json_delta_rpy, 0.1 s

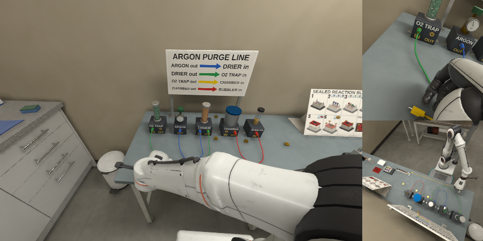R 398 332 860, 5 25 -97, 98 -19 0, 13, tips 24 41 155, 25 90 157, 9 62 105, -14 57 94, -30 56 84. Base. Camera 27 162 1491, 79 4 -62, 6 -100 0

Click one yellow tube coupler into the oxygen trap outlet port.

{"arm": {"position": {"x": 0.0, "y": 0.0, "z": -2.9}, "grip": 0.06, "thumb": {"thumb_x": 0.0, "thumb_y": 0.9, "thumb_z": 0.0}, "index": {"index_x": 0.2, "index_y": -2.0, "index_z": 0.1}}}
